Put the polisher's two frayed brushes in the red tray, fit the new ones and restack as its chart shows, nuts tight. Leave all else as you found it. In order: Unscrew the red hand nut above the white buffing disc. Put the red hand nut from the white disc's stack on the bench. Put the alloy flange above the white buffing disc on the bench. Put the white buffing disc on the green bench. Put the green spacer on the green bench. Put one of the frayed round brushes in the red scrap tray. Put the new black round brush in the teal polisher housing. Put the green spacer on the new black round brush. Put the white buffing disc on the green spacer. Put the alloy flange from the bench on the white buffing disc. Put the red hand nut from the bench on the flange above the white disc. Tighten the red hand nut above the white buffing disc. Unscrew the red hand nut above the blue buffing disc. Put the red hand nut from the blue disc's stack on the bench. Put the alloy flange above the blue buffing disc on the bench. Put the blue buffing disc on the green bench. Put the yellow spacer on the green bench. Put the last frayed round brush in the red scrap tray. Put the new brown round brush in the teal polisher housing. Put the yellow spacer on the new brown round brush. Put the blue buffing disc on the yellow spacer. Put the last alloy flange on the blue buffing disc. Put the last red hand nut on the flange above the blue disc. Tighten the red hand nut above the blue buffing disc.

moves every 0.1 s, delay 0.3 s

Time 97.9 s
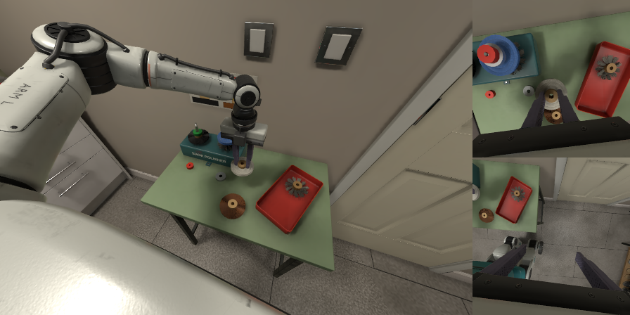C548 R597551258500600500593500463128e628514197 L505612342501600500595500469032e436526323 E522548

L466475532e481494494
L464480534e485495495
L463485535500501500500e487498496
L462490536
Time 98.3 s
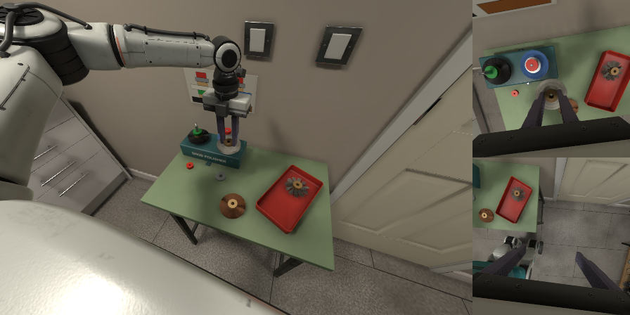C548 R597551258500600500593500463128e628514197 L494599352500600500595500468032e426522320 E522548

L462494537
L462497537
L463502535
L466506532
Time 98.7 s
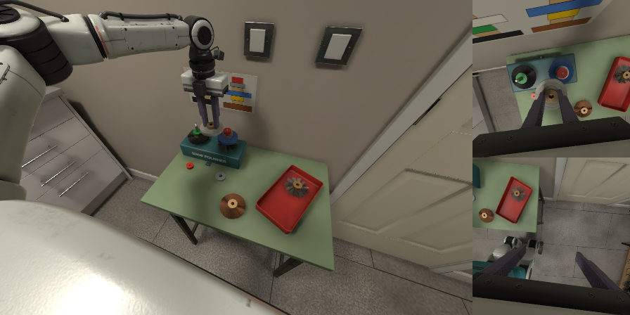C548 R597551259500600500593500463128e628514197 L476592369501600500594499467032e420521318 E522548

L475510523e505505503
L486510514
L495506506
hold
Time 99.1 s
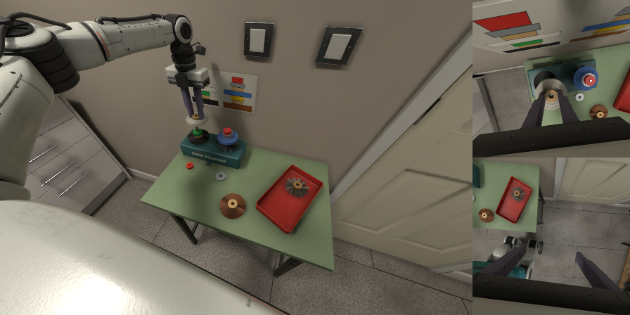C548 R597551258500600500593500463128e628514197 L460593383501600499594499467032e420525319 E522548

hold
hold
L501504501
L501510501
L500515501
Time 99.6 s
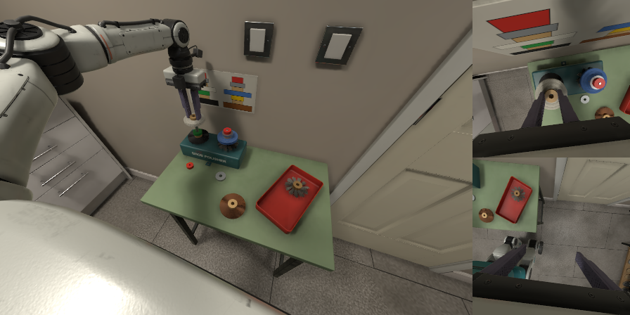C548 R597551258500600500593500463128e628514197 L458595386500600500594500467032e421526320 E522548

L500517500
L500518500
L500517500500499500500
L500515500
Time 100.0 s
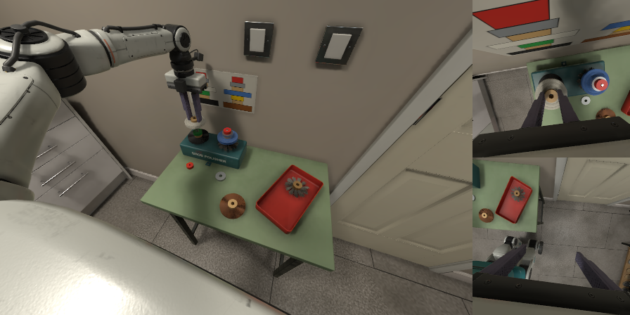C548 R597551258500600500593500463128e628514197 L458599386500600500594500467032e421527320 E522548

L500513500
L500509500
L500505500
L500502500
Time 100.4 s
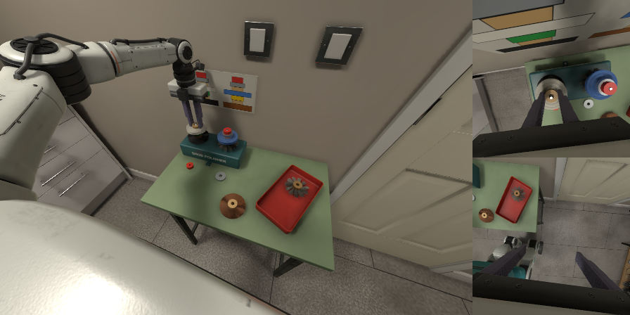C548 R597551258500600500593500463128e628514197 L458606386500600500595500468032e421531321 E522548

hold
hold
L500500500500500500529
hold
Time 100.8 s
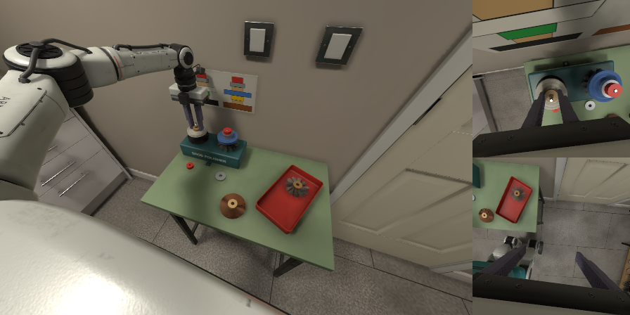C548 R597551258500600500593500463128e628514197 L458609386500600500595500468032e421532321 E522548

hold
hold
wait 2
L500499500
L500492500
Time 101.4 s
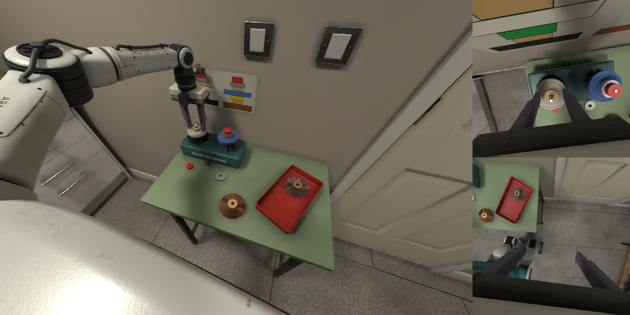C548 R597551258500600500593500463128e628514197 L458609386500600500595500468061e421532321 E522548

L500484500
L501476499e500487498
L503472495e498484497
L511474483
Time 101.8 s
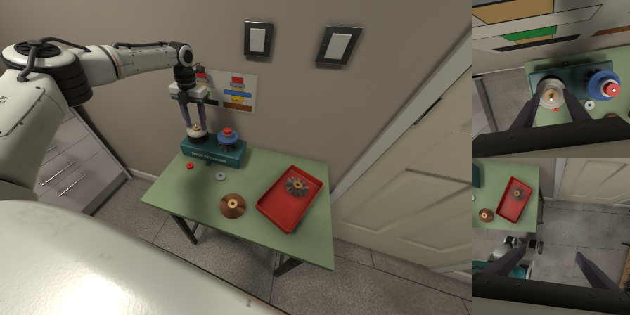C548 R597551258500600500593500463128e628514197 L458607386500600500595500468061e421532321 E522548

L519480470
L524489461
L528498456
L529508455e493495496
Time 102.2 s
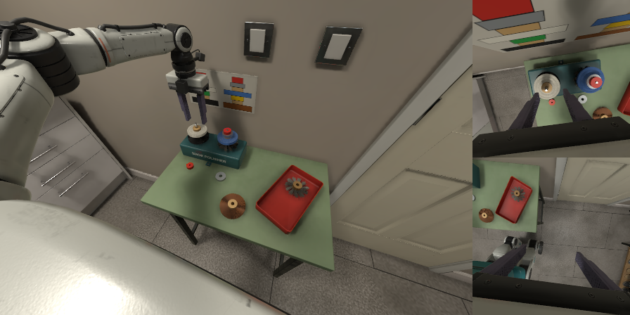C548 R597551259500600500593500463128e628514197 L461596381500600500595500468061e419526319 E522548

L528516457e497497498
L525526460499499500500
L522535465
L517543472
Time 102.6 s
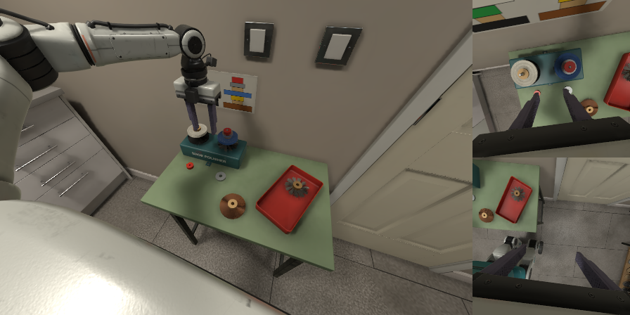C548 R597551258500600500593500463128e628514197 L473597363500600501595501468061e414523317 E522548

L513548479e508516506
L509550486e509517506
L505547492e510517506
L502536496e506515504
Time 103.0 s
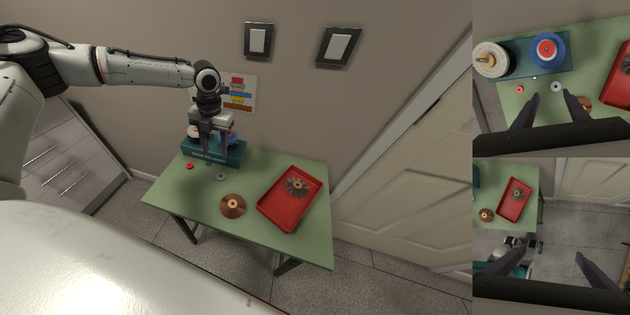C548 R597551258500600500593500463128e628514197 L482613349499600500595501469061e416526318 E522548

L501524499
L500512500
L500505500
hold
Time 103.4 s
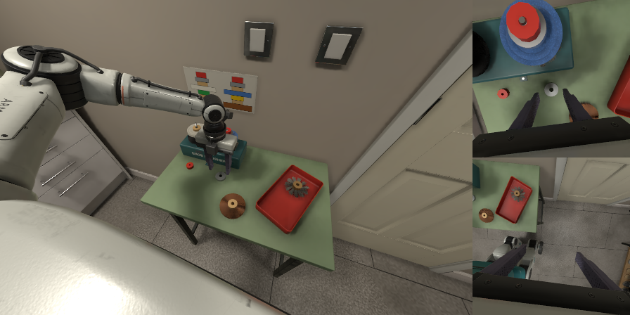C548 R597551258500600500593500463128e628514197 L484629345499600500595501469061e420533320 E522548

hold
hold
L500507500
L500514500
L500517500
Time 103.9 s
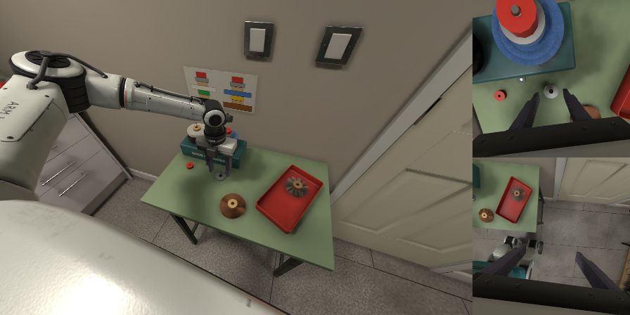C548 R597551258500600500593500463128e628514197 L484633345500600500595500469061e420535321 E522548

L500515500
L500511500
L500505500
L501502500
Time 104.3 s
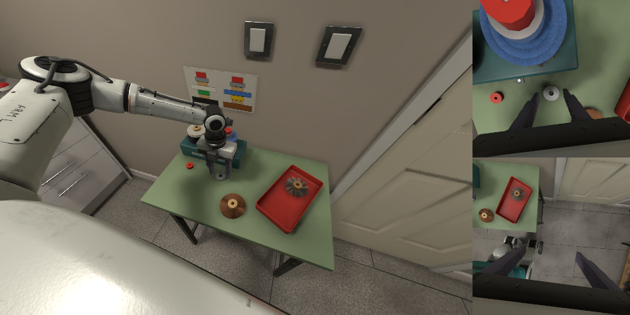C548 R597551258500600500593500463128e628514197 L484637345500600500595500469061e421537321 E522548

hold
L500500500
L500500500500500500460
L500500500500500500460
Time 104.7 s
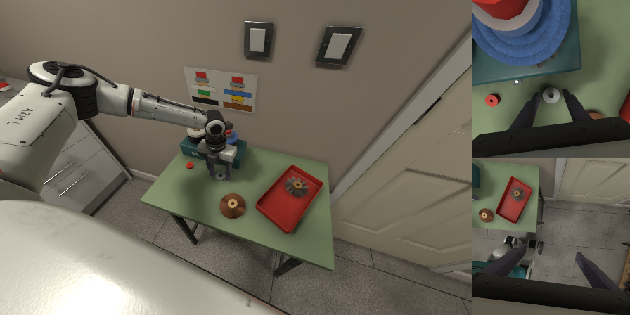C548 R597551258500600500593500463128e628514197 L484641345500600500595500469061e422539321 E522548

L500500500500500500460
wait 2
L500500500500500500460
L500498500500500500490
L500492500500500500490
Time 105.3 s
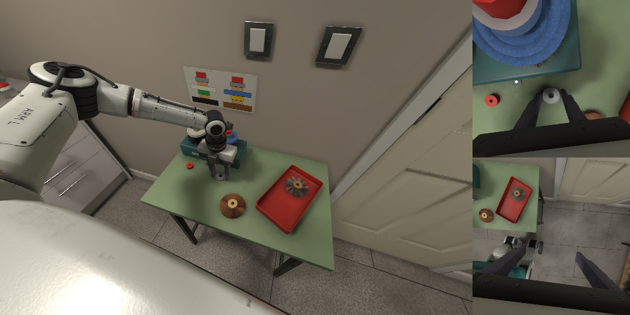C548 R597551258500600500593500463128e628514197 L484641345500600500595500469042e422539321 E522548

L500483501500500500490
L497470504e493484497
L495458508e489480495
L491453514e488481494
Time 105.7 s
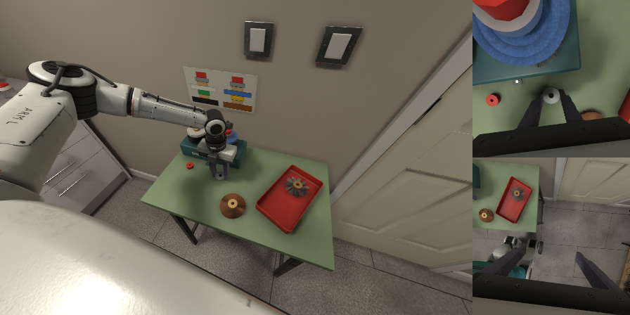C548 R597551258500600500593500463128e628514197 L484639345500600500595500469042e421538321 E522548

L488454519e490482494
L484457525e491484494
L481460529e494486495
L479465533
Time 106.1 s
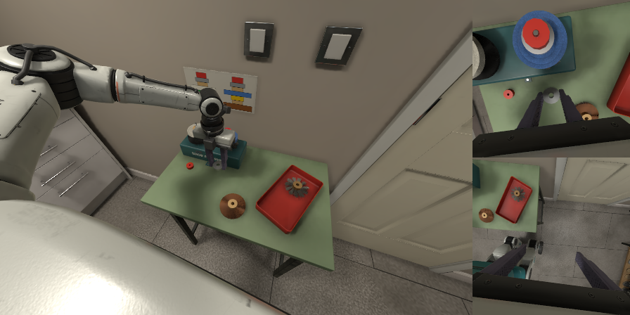C548 R597551259500600500593500463128e628514197 L482623349500600500595500469042e417531319 E522548

L477469536
L476474538
L475478540
L475486540
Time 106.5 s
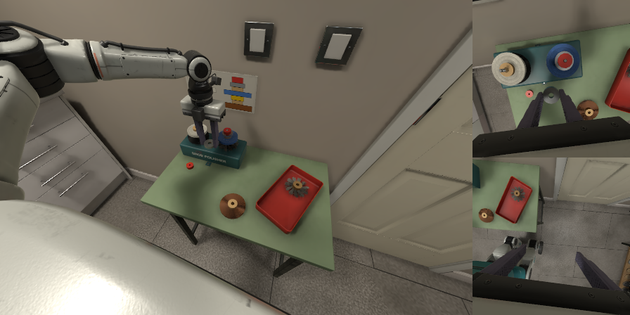C548 R597551258500600500593500463128e628514197 L474606361500600500595500469042e414526317 E522548

L476493538
L482502528
L490509515
L497507506
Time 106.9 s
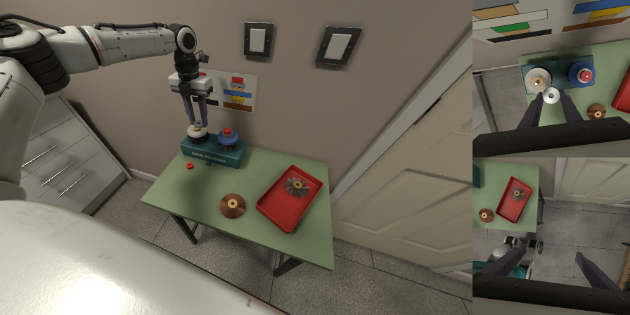C548 R597551258500600500593500463128e628514197 L464596376500600499595499469042e418525318 E522548

L500503502
hold
L500500500
L500500500
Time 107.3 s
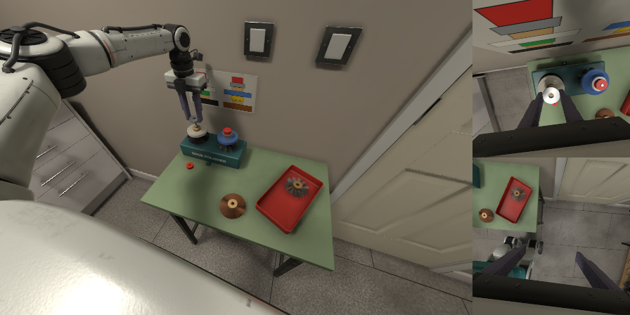C548 R597551258500600500593500463128e628514197 L458598386500600500595500469042e421528320 E522548

L500503500
L500508499e499501500
L500513499e499502500
L500516500e499505500
L500515500e500506501
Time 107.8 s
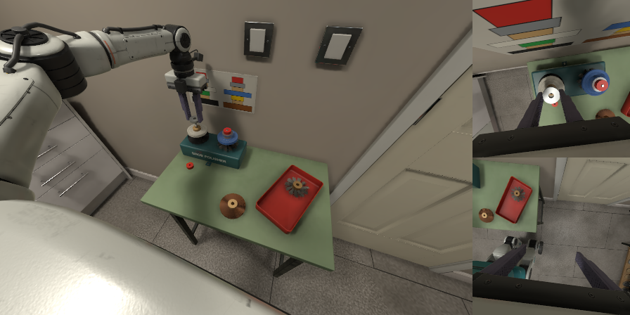C548 R597551258500600500593500463128e628514197 L458598386500600500595500469042e421528320 E522548

L500511500e500503500
L500507500
L500504500
L500502500
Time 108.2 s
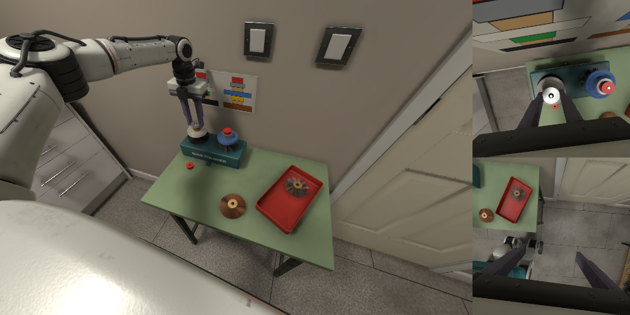C548 R597551258500600500593500463128e628514197 L458605386500600500595500469042e421530320 E522548

hold
hold
L500501500500500500519
hold
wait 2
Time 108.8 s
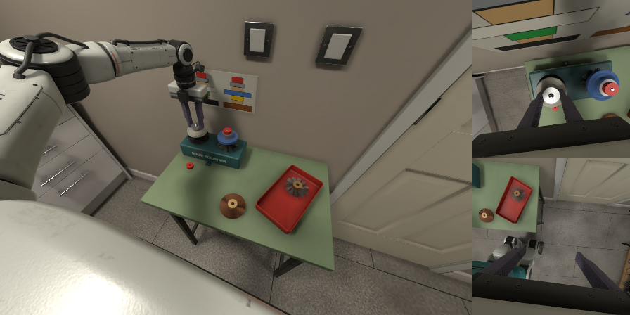C548 R597551258500600500593500463128e628514197 L458607386500600500595500469042e421530321 E522548

hold
hold
L500496500
L500490500
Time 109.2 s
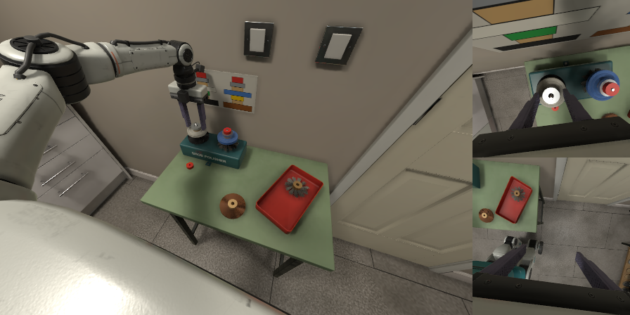C548 R597551258500600500593500463128e628514197 L458607386500600500595500469061e421530321 E522548

L500482499
L499476497
L495478486
L490485472
L486497462
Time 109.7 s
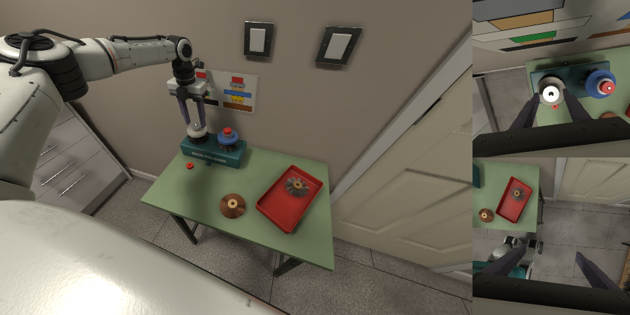C548 R597551258500600500593500463128e628514197 L458603385500600500595500469061e421529320 E522548

L486510458e460500480
L487524461e466507482
L490535468e475512486
L492543477e485514492
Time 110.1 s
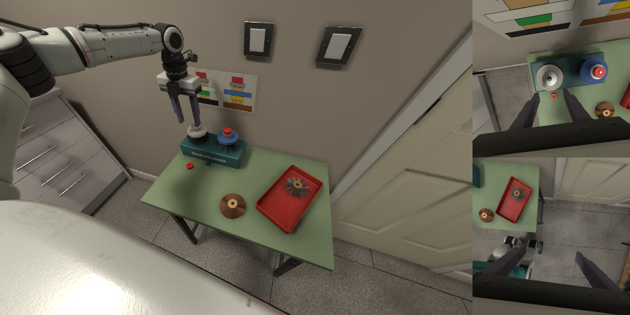C548 R597551259500600500593500463128e628514197 L454596375500600501595501469061e409525315 E522548

L495547487e494513498
L498546493
L500543497
L500535500
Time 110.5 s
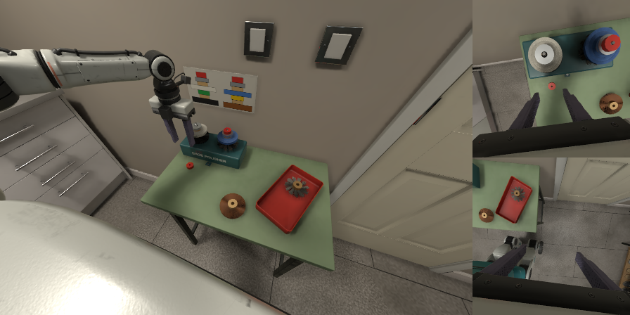C548 R597551258500600500593500463128e628514197 L450610361500600501595501469061e398529309 E522548

L500524501
L500514500
L500507500
hold
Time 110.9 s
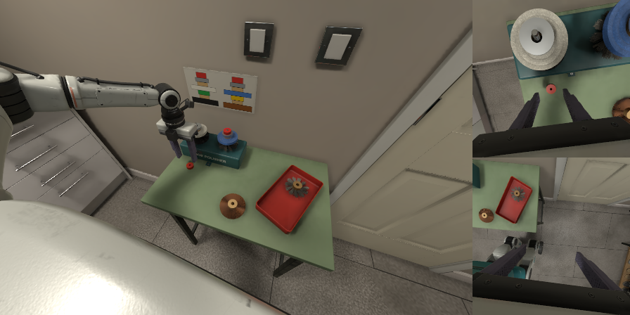C548 R597551258500600500593500463128e628514197 L449629359499600500595501469061e399536310 E522548

hold
L500500500
hold
hold
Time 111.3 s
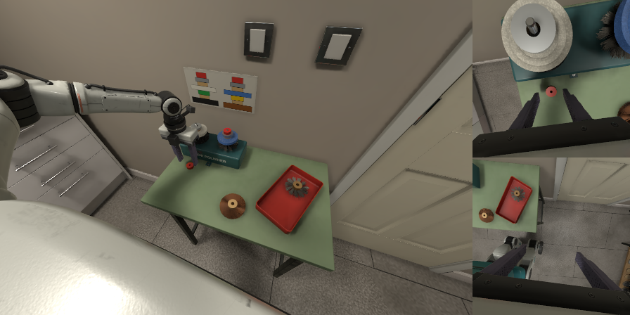C548 R597551258500600500593500463128e628514197 L449633359500600500595500469061e399537311 E522548

L500507500
L500514500
L500517500
L500516500500500499500
L500511500
L500505500
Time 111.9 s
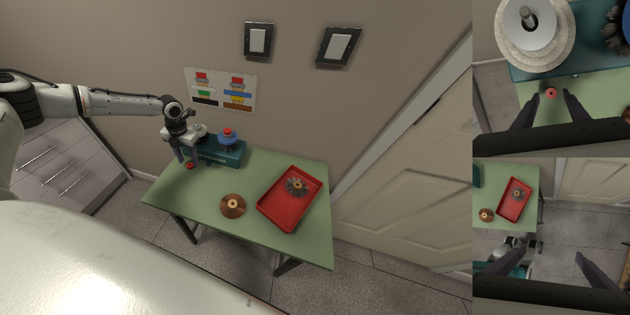C548 R597551258500600500593500463128e628514197 L449637359500600500595500469061e400538311 E522548

L500502500
hold
hold
L500500500500500500460
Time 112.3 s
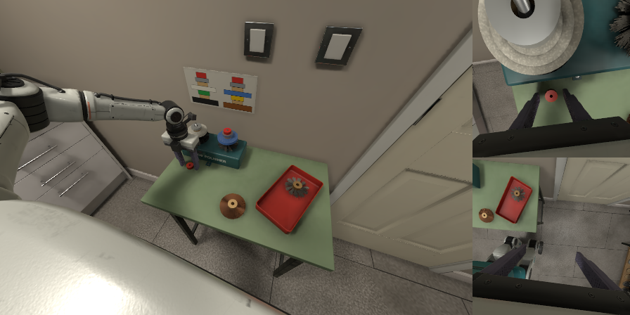C548 R597551258500600500593500463128e628514197 L449641359500600500595500469061e401540312 E522548

L500500500500500500460
L500500500500500500460
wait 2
L500500500500500500460
L500500500500500500490
L500500500500500500490
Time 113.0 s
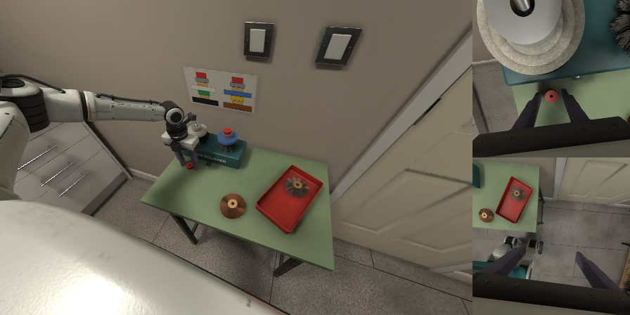C548 R597551258500600500593500463128e628514197 L449641359500600500595500469044e401540312 E522548

L500500500500500500490
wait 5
L500494500500490500500e501494500
L500486500500478500500
L501474501500465500500
L501464502500456500500
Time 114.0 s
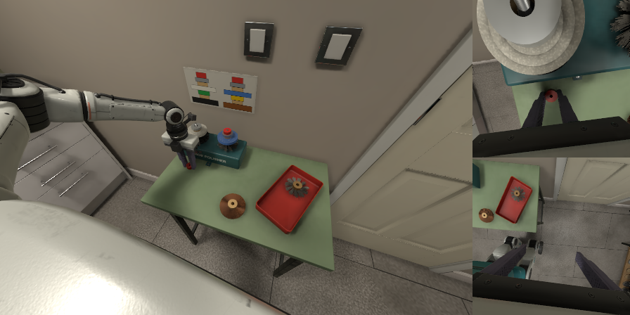C548 R597551258500600500593500463128e628514197 L449641359500600500595500470030e401540312 E522548

L501457504499452500500e496485496
L502455505499451500500e499481497
L503454508499451500500
L504455512500451500500
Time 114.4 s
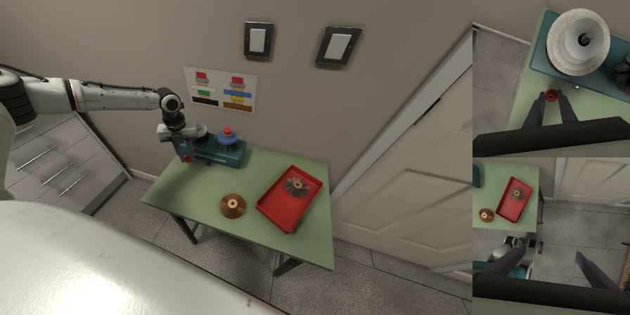C548 R597551258500600500593500463128e628514197 L449628360500600501597499525030e399536310 E522548

L506457517500450500500
L507460521500451500500e518482508
L509466528499451500500
L511473534500451500500
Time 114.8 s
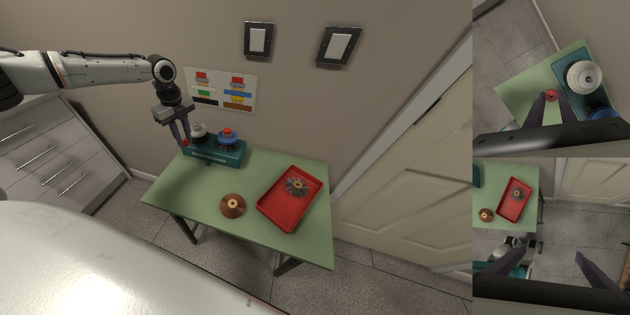C548 R597551258500600500593500463128e628514197 L451608364501600500554499584030e399529310 E522548

L513488536500451501500
L512500534501453501500
L507509524501461500500e526503510
L503511513501472500500
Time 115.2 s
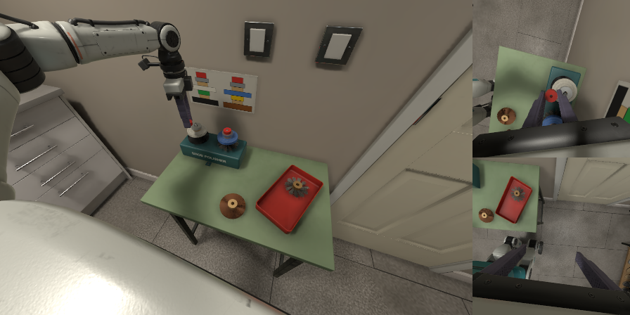C548 R597551258500600500593500463128e628514197 L455594377501600499483501599030e410523315 E522548

L500507504501485500500
L500503501
hold
hold
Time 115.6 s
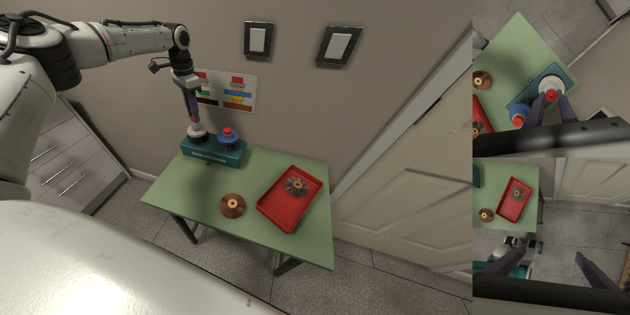C548 R597551258500600500593500463128e628514197 L458598386500600499437501577030e422524320 E522548

L500503500
L499506500
L499508500
L500509500
L500508500
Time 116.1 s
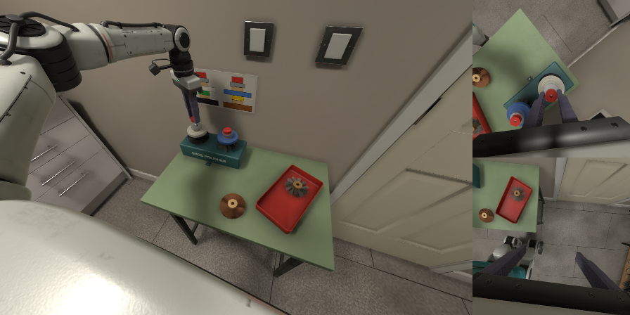C548 R597551258500600500593500463128e628514197 L458598386500600500436500577030e422524320 E522548

L500507500
L500506500
L500504500
L499502500
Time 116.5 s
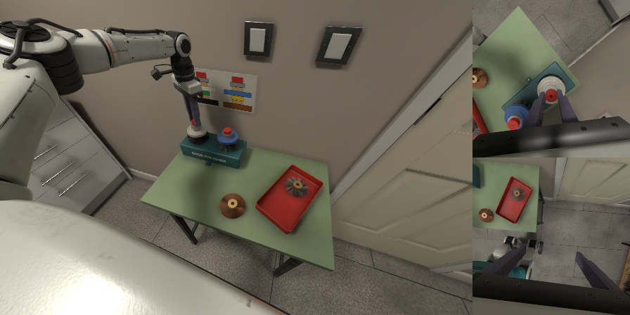C548 R597551258500600500593500463128e628514197 L458601386500600500436500577030e422526320 E522548

hold
hold
L499502500500522500500
L499502500500545500500
L499502500500554500500e499502500
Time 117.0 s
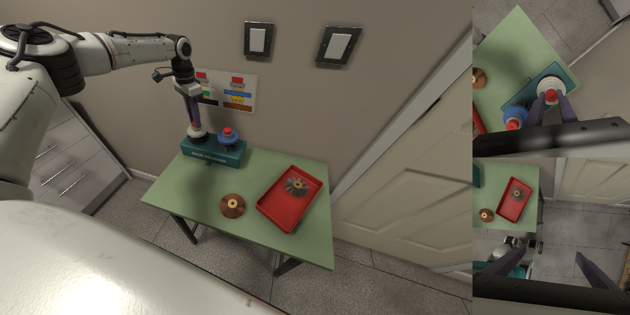C548 R597551259500600500593500463128e628514197 L458603386500600500436500577030e422527320 E522548

L499502500500555500500
L499502500500555500500
L499502500500555500500
L499502501500555500500e500501500
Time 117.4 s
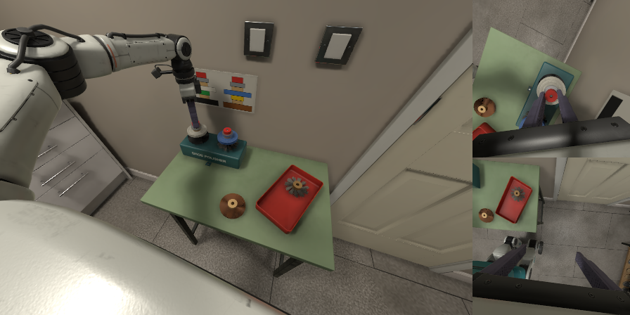C548 R597551259500600500593500463128e628514197 L458603386500600500483500598030e422528320 E522548

L499502501500555500500
L499502501501555500500
L500502501501555500500
L500502501500555500500e501501500
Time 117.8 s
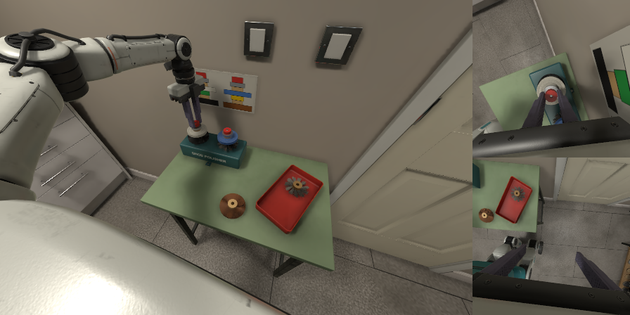C548 R597551259500600500593500463128e628514197 L458604386500600500560500580030e421529321 E522548

L500502501500555500500
L500502501501555500500
L500502501500555500500
L500502501500555500500e499501499
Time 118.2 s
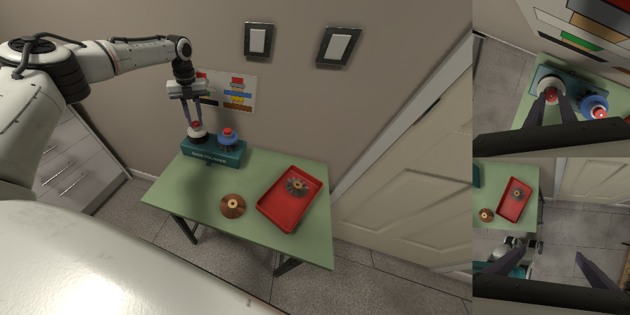C548 R597551259500600500593500463128e628514197 L458604386500600500599500511030e421530321 E522548

L500502501501555500500
L500502500500555500500
L500502500500555500500
L500502500500555500500e500500500
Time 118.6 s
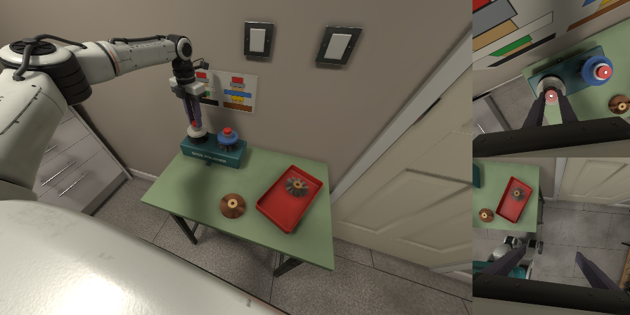C548 R597551259500600500593500463128e628514197 L458603386500600500582500443030e421531321 E522548

L500502500500555500500
L500502500500555500500
L500502500500555500500
L500502500500555500500e499502500
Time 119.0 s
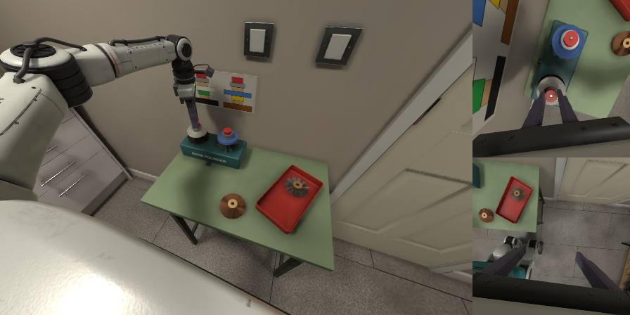C548 R597551259500600500593500463128e628514197 L458604386500600500505500400030e421532321 E522548

L500502500500551500500
L500502500500532500500
hold
L500502500500502500500
